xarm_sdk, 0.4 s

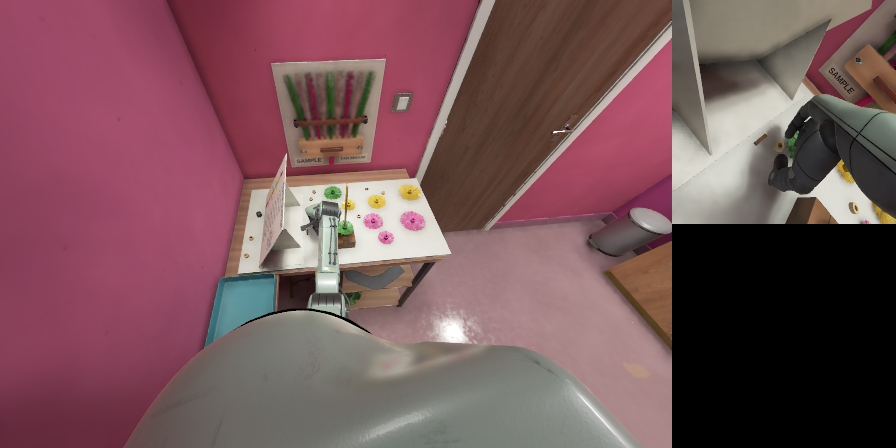R 681 -220 60, -1 1 -100, 100 -3 -1, 19, tips 23 30 128, 23 82 130, 8 53 89, -13 49 80. Base. Head -27 53. Camera 96 -34 901, 53 -27 -80, -45 -89 0
arm.set_servo_cartesian([680.8, -220.2, 60.5, -179.3, -0.5, 88.3])
arm.set_gripper_position(137)
arm.move_thumb(22.6, 29.9, 128.4)
arm.move_index(23.0, 82.5, 130.2)
arm.move_middle(8.0, 52.6, 89.2)
arm.move_ring(-13.4, 48.6, 79.5)
base.move(0.0, 0.0, 0.0)
head.move(-26.9, 53.4)

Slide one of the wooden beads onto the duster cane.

arm.set_servo_cartesian([697.9, -222.6, 32.6, -179.9, 0.0, 89.9])
arm.set_gripper_position(139)
arm.move_thumb(22.7, 29.4, 128.5)
arm.move_middle(8.0, 52.5, 88.7)
arm.move_ring(-13.5, 48.5, 79.1)
